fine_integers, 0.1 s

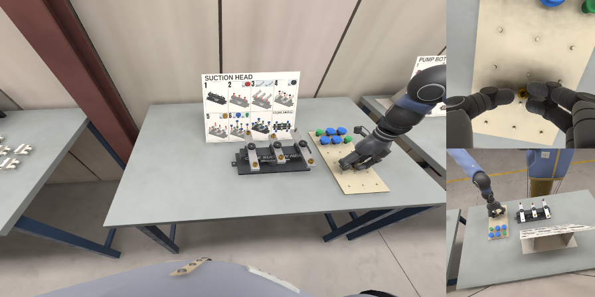R 591 -452 18, -1 -1 -100, 38 -93 0, 17, tips 0 -21 158, 15 19 160, -15 19 160. Base. Camera 132 5 577, 65 11 -75, 16 -99 -1
59137,-45213,1812,30773,6024,-122,1694,0,-2058,15825,1517,1884,15973,-1517,1888,16022,0,0,0

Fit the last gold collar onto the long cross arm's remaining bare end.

59116,-45219,1059,30774,6023,-99,1675,0,-2033,15833,1517,1894,15965,-1517,1895,16014,-5,2,1
